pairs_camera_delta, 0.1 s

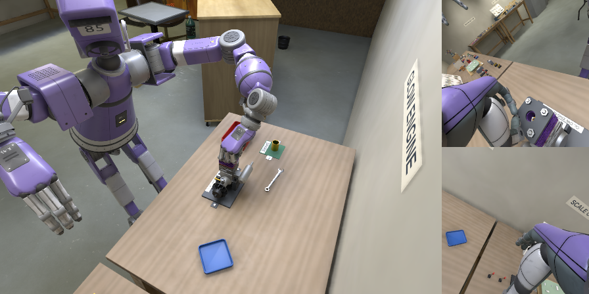R -309 103 499, 1 74 68, 79 41 -46, 96, tips 15 -12 123, 21 106 124, 4 106 125, -13 107 122. L 37 46 895, 2 73 68, 78 -44 45, 0, tips 19 -35 106, 21 -55 108, 6 -44 66, -10 -41 58. Base. Camera 796, -1 -74 -68

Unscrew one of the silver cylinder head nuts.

R: position x=+0 y=+0 z=+0 rotation rx=-0.1 ry=+0.0 rz=+0.0 | L: position x=+2 y=+0 z=+2 rotation rx=-0.7 ry=-20.7 rz=-18.9 grip=+1 thumb thumb_x=+0 thumb_y=-7 thumb_z=-3 index index_x=+0 index_y=+10 index_z=-6 middle middle_x=+0 middle_y=+0 middle_z=-2 ring ring_x=+0 ring_y=-1 ring_z=-2 | base forward=+0 left=+0 turn_left=+0.0
